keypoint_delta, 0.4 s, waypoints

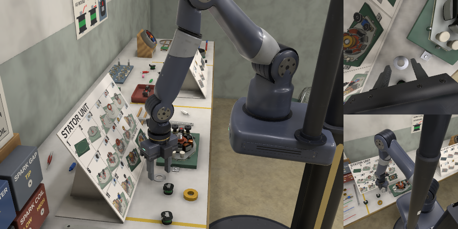R -28 658 884, 0 100 -1, 78 0 63, 54. Base. Camera 1483, 1 46 89, 100 -2 0

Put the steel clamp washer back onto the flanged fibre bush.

R500514501 B500500500
